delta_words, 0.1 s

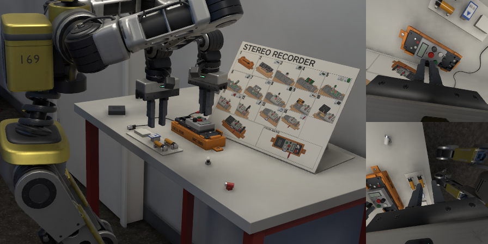R -49 518 1478, 0 100 0, -81 0 -58, 24. L 90 525 1619, -1 100 0, -75 -1 66, 12. Base. Camera 615, 1 33 94, 100 -4 0

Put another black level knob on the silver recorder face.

R right 0 L away 1 tipaway 0 close 5 B500500500
